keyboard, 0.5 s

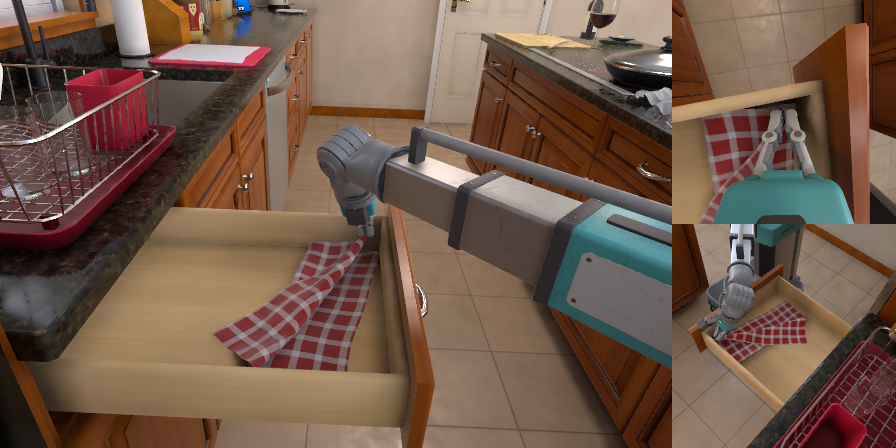R 67 421 712, 23 90 38, 97 -18 -16, 2. Camera 1244, 2 50 87, 100 -3 0

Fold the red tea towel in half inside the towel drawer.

> d1 k1 e1 l1 z2
